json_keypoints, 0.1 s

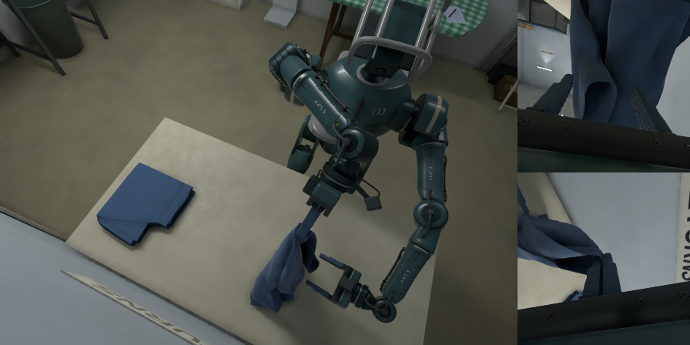R 612 -28 1328, 70 -13 -70, 70 -12 71, 2. L 597 74 1002, -14 -97 -18, 99 -14 -1, 84. Base. Camera 822 -65 1915, -44 -16 -88, -41 91 4
{"right": {"points": [527.8, -12.5, 1412.5, 603.9, -26.5, 1320.1, 619.2, -29.0, 1335.7]}, "left": {"points": [614.2, 190.9, 1023.1, 648.4, 66.6, 1001.3, 545.9, 81.4, 1002.1]}, "base": [0.0, 0.0, 0.000]}

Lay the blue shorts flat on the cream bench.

{"right": {"points": [527.3, -12.4, 1413.1, 604.2, -26.5, 1321.5, 618.1, -28.9, 1335.7]}, "left": {"points": [611.1, 175.2, 1020.0, 645.5, 51.0, 998.4, 543.0, 65.6, 999.0]}, "base": [-0.2, 0.1, 0.000]}
